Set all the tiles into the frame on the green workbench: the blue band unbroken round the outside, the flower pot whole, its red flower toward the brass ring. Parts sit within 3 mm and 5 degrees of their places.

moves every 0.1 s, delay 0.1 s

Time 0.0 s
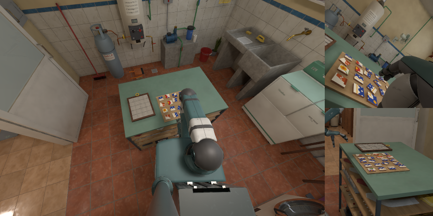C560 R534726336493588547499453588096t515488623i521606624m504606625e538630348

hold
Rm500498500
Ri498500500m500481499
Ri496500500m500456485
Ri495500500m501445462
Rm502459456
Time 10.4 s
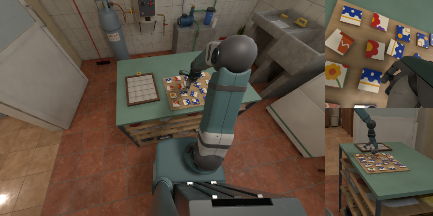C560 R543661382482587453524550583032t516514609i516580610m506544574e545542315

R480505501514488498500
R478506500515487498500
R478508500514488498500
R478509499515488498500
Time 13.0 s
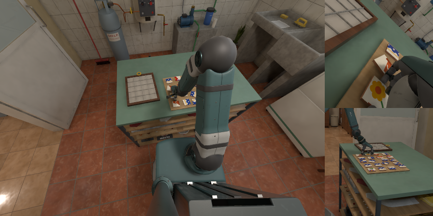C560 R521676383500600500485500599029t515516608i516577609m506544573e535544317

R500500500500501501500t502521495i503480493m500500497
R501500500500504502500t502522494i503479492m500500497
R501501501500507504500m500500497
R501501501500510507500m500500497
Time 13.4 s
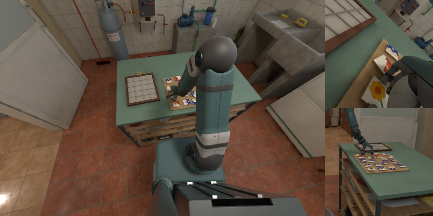C560 R521676383498600500488500599028t515517609i516577609m506544569e535544317

R501501500500512508500m500500497
R501501500500513509500
R501502500500513510500m500500497
R501502499501513510500
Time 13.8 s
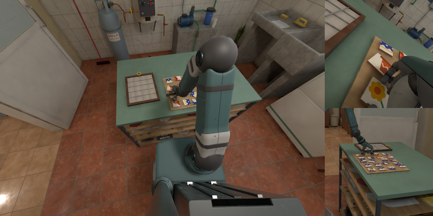C560 R521675383486599501505500600028t515517609i516577609m506544566e536544318

R501502499501512509500
R502502499501510508500t503522493m500501498
R502502500501508506500t502520494i503481493
R501501500501505504500t502517495i503484494
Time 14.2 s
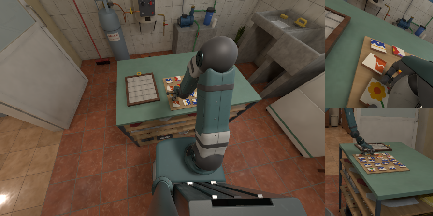C560 R521675383474597506521500598029t516517609i516577609m506544563e536544318

R500500499t501512497i502488497
R500498499t500504499i500496499
R500496500t500500501i499500500m500500501
hold
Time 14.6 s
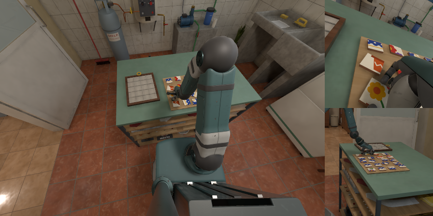C560 R521675383472596507523500597029t516517609i516577609m506545563e536544318

hold
R501502500
R501504500t500500499
Rt500499499i500501500m500499502
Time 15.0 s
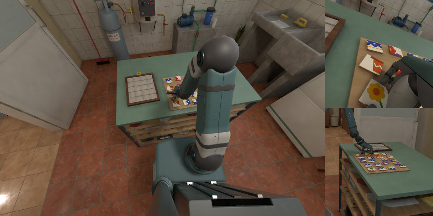C560 R521674383472596507523500597029t516517610i516577609m506545564e536544318

R500502500i500501501
Rt499501499i500498499m500499510
Rt499502500m500500508
Rm500500504
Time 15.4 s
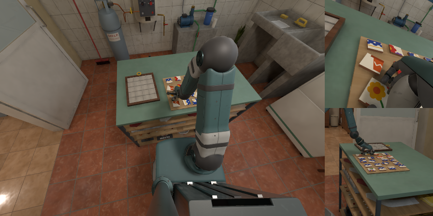C560 R521675383472596507524500597029t516516609i516578609m506543567e536544318

hold
Rt500503499
Rm500500499
hold
Rt500502500
hold
R500500500
R500499500
hold
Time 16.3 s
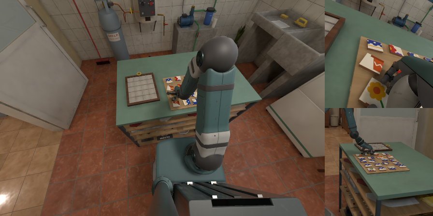C560 R521675383472596507523500597029t516516608i516577608m506544571e536544318

R500498500i500497499
R499496500t500503499
R497491502t500504499i500496499m500500499
R493487504499499500500
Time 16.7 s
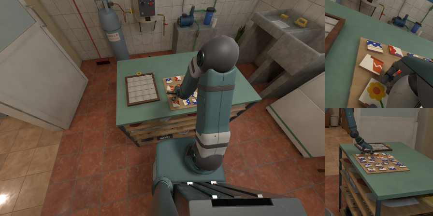C560 R521674383472596507523500597029t516517608i516577608m506544571e536544317

R481486511499496500500t501505499i501495499m500500499
R468489518500493500500t501506499i501494498m500500499
R457493522500490499500
R451495523500490499500t500507499i501493498m500500499
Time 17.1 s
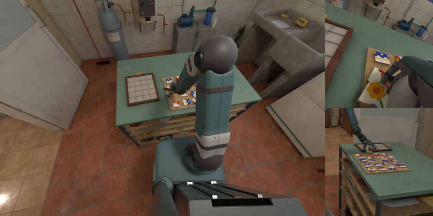C560 R509669390472596504514500599029t517516608i516577608m506544570e532543316

R447496521500490500500t500509497i501492497
R446498518500490500500t500510497i501491497m500500499
R445499515501490500500i501490497
R444499513501490500500t500511497m500500499
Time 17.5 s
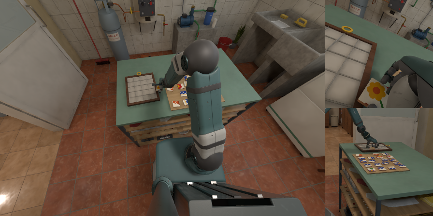C560 R487668397473596500500500600029t517517608i516577608m506544569e523548319

R444500511500490500500
R444501509500491500500t501512496i502489496m500500499
R445502506500491500500
R447502504501492500500t500513496i502487496
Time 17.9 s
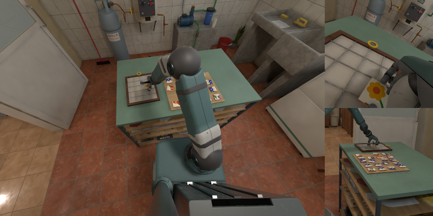C560 R465668401474596496486501599028t517517608i516577608m506544568e514554322

R455502502501493501500
R464503500501495501500t500514496i502486495m500501498
R476504499500496500500t500515496i502485495
R485504499
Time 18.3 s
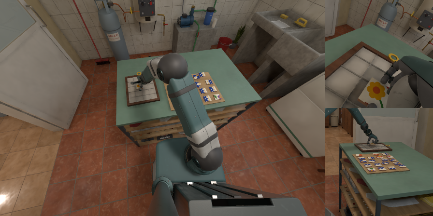C560 R450670402474596494478500598029t518517608i516577608m506544566e507559323

Rt500516495i503484494m500500499
R498501500
Rt500517494i503483493m500500499
Rt500518494i502482493m500500498
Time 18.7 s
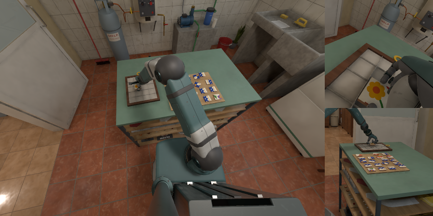C560 R448671402474596494477500597029t518517608i517577608m506544565e506560323

hold
R501502500501497498500t500519494
R501504500502495496500t500519493i504481492
R500505500501496497500t500520493i504480492
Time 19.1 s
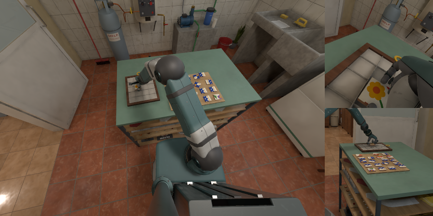C560 R448671402476597494475500597028t518517608i516577608m506544563e506561324

R500504500
R500504500t500521492i503479491
R500504500t500520493i502480492
R500504500t500519493i502481492
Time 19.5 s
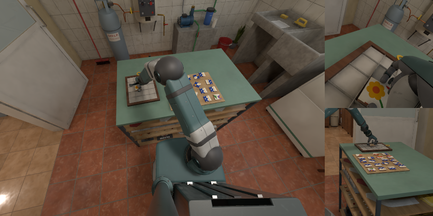C560 R448673402478597494473500596028t517517608i517578608m506544563e505562324

R500504500t500517494i502483493m500501499
Rt500514495i502485494
Rt499512496i501487495
Rt499511497i501488496
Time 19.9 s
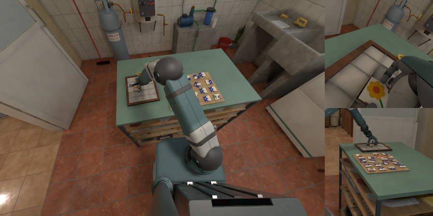C560 R448674402478597494473500596029t517517608i517578608m506545562e505563325

Rt499510497i501489496
Rt499509497
Ri501490497
Rt499506499i501493498
Rt499502500i500497500
R501500500t500499500i500501502
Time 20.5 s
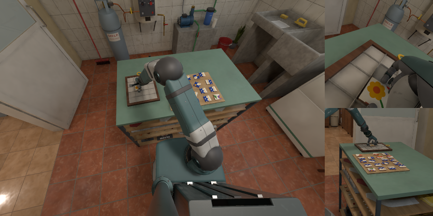C560 R448674402478597494473500596029t517517608i516577608m506545562e505563325

Rt500498501i500502504
hold
Rt499497502m500500501
hold
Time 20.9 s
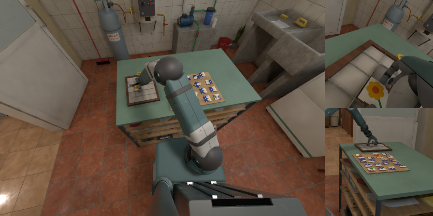C560 R448674402478597494473500596033t516514609i516578611m506545563e505562325

R500500500i499502500
R500498500
R502492501500500499500
R506486504
R517484509501500498500i500499499m500499505
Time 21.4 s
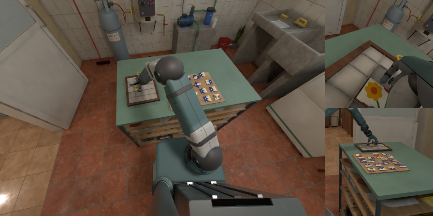C560 R449671402479598494473500596034t516513610i515580611m506545563e506561324

R529487515502500496500t499500499m500498507
R538491519502500495500i500500499m500498508
R544494521502500494500m500500505
R548497520502500494500m500500504
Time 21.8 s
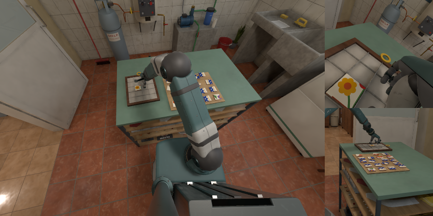C560 R463667409485599497473499596033t515514609i516580610m506543572e513558325

R549498519502500494500
R550499517502500494500
R550500516502500494500
R551501514502500493500
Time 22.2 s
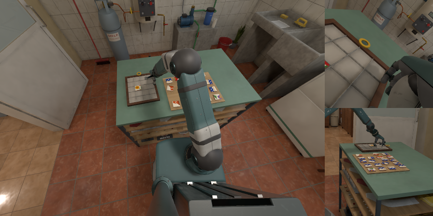C560 R484667417494600500473498596033t515514609i516580610m506543574e521557328

R551502513501500493500
R550504511501501494500
R546505509501501494500
R539506506500500495500
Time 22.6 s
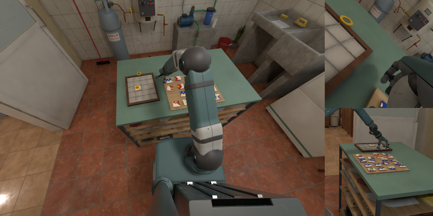C560 R504668421503600502474499596033t515514609i516580610m506543574e528557330

R531507504500500496500
R521507502
R512506501500500499500
R505504501500500499500
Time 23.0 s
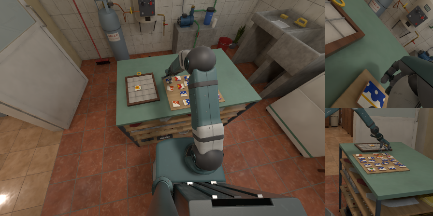C560 R513671423507600502474500597033t515514609i516580610m506543574e531558331

hold
R501500500
hold
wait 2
R500505500
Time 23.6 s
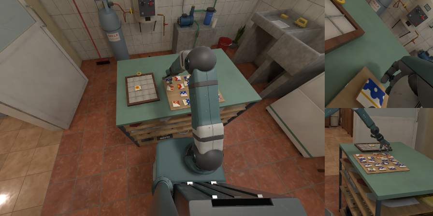C560 R514671423507600502474500596033t515514609i516580610m506543574e532558332

R500510500
R500511500
R500508501
R500504500
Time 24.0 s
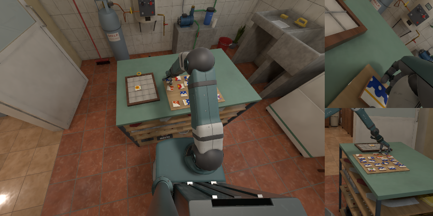C560 R514675423507600502474500596033t515514609i516580610m506543574e531560333

R500502500
R500501500
Rt501504498i501496498
Rt501506499i501494499m500500499
Rt501514497i502487496m500500497
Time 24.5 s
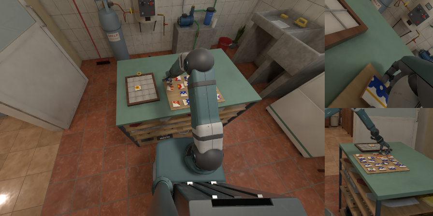C560 R514676423507600502474500596030t516515608i516578609m506543574e531561333

Rt501511499i501490498
Rt501508498i501493498m500500497
R501501500500503502500t501509498i501492498m500500497
R501501500499507505500m500500497
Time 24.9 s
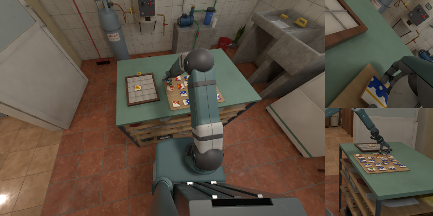C560 R513675423507600502474500596028t516517608i516577609m506543571e531561333

R501501500498511508500t500510498i501491497
R501501500498514510500
R502501500499515510500t501511498i501490497m500501499
R502502500500514510500
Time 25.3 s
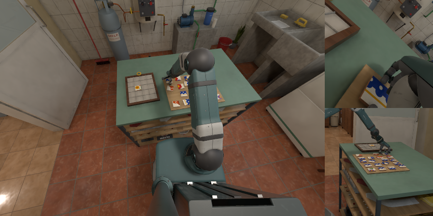C560 R513675423497600500488500599028t515517608i516577609m506543568e532560333

R502502500500514510500t501512497i501488496m500500499
R501502500500514510500
R501502500500512509500t502514497i502487496m500500499
R501502500501509507500m500500499
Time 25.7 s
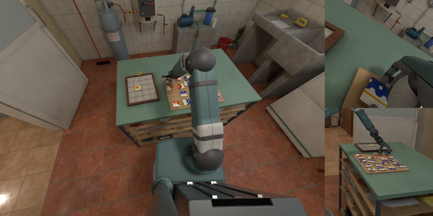C560 R513675423481598502509500600029t515517608i516577609m506544567e533560333

R501501500501505504500t501515497i502486496m500501498
R500499500500502502500t501511498i502489497
R500498500t500504499i500496499m500500501
R500496500t500499501i500500501
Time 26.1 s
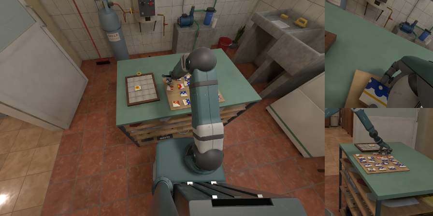C560 R513675423477597504516500599029t516517608i516577609m506545565e533560333

hold
hold
R500501500t500499500i500501500m500500502
R500503500t500499500i500502500m500499504
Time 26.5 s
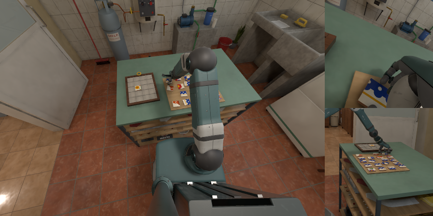C560 R513674423477597504516500599030t516516609i516577610m506544567e533559333

R500503500m500499505
R500502500t500499500m500500505
Rt500499500
Rt500504498i500496498m500500502
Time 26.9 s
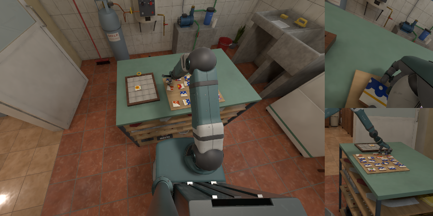C560 R513675423477597504516500599031t516515609i516579610m506543572e533560333

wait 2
Rt500502500i500498500m500500499
Rt500503500i500497500m500500498
Rt500504500i500496499m500500497
Rt501505499
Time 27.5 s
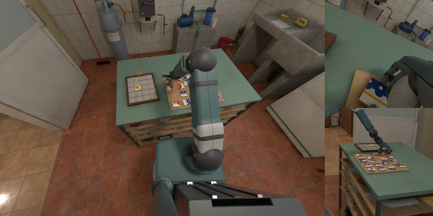C560 R513675423477597504516500599029t516516608i516577609m506543572e533560333

Ri501495498m500500498
Rt500506499i501494498
Rt500507499m500500498
Ri501493498
Rt500508498
R500499501
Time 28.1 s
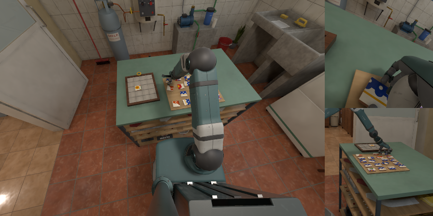C560 R513675423477597504516500599029t516516608i516577608m506543569e533560333

R500498501t500509498i501491497m500500499
R501497500
R500493500t500511498i501490497
R497488501
